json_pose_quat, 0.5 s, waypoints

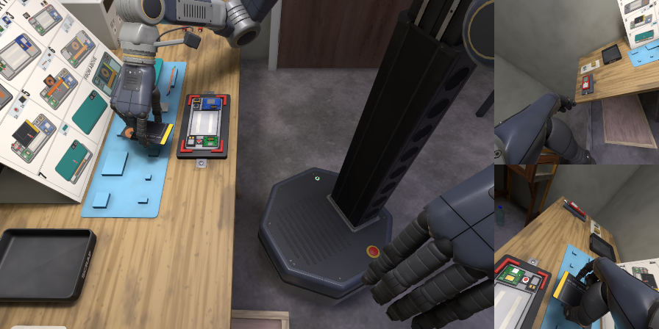R 508 -121 905, 1 0 -100, 62 79 0, 35, tips 15 13 124, 15 80 125, 6 45 63, -10 42 56, -22 42 51. L 334 359 1117, 0 0 -100, -100 0 0, 96, tips 15 12 123, 21 -106 124, 4 -106 125, -13 -107 122, -28 -104 102. Base. Camera 536 389 1420, -26 -53 -81, -89 45 -1
{"right": {"position": [0.508, -0.121, 0.905], "rotation": [0.003, 0.327, 0.945, 0.001], "gripper": 0.035, "thumb": [0.015, 0.013, 0.124], "index": [0.015, 0.080, 0.125], "middle": [0.006, 0.045, 0.063], "ring": [-0.010, 0.042, 0.056], "little": [-0.022, 0.042, 0.051]}, "left": {"position": [0.334, 0.359, 1.117], "rotation": [0.002, 0.707, -0.707, 0.000], "gripper": 0.096, "thumb": [0.015, 0.012, 0.123], "index": [0.021, -0.106, 0.124], "middle": [0.004, -0.106, 0.125], "ring": [-0.013, -0.107, 0.122], "little": [-0.028, -0.104, 0.102]}, "base": [0.000, 0.000, 0.000]}

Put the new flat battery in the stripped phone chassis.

{"right": {"position": [0.458, -0.124, 0.904], "rotation": [0.000, -0.036, 0.999, 0.000], "gripper": 0.020, "thumb": [0.015, 0.028, 0.122], "index": [0.016, 0.065, 0.123], "middle": [0.007, 0.045, 0.063], "little": [-0.021, 0.041, 0.051]}, "left": {"position": [0.334, 0.358, 1.117], "rotation": [0.001, 0.707, -0.707, 0.000]}}
